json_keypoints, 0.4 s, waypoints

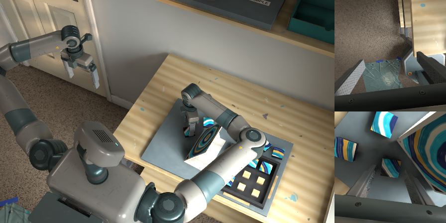R 608 -74 66, 0 0 -100, -78 -63 0, 68. L 481 396 300, 0 0 -100, 0 -100 0, 128. Base. Camera -303 -448 1578, 51 28 -82, 46 -89 -1
{"right": {"points": [608.6, -74.2, 185.9, 642.5, -46.3, 65.8, 574.0, -102.1, 66.0]}, "left": {"points": [480.7, 395.8, 420.4, 480.7, 321.6, 300.5, 480.4, 469.6, 300.2]}, "base": [0.0, 0.0, 0.000]}

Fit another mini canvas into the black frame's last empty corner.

{"right": {"points": [608.8, -75.8, 157.4, 642.8, -47.9, 37.4, 574.3, -103.7, 37.5]}, "left": {"points": [480.8, 395.7, 420.2, 480.8, 321.5, 300.3, 480.6, 469.5, 300.2]}, "base": [0.0, 0.1, 0.000]}
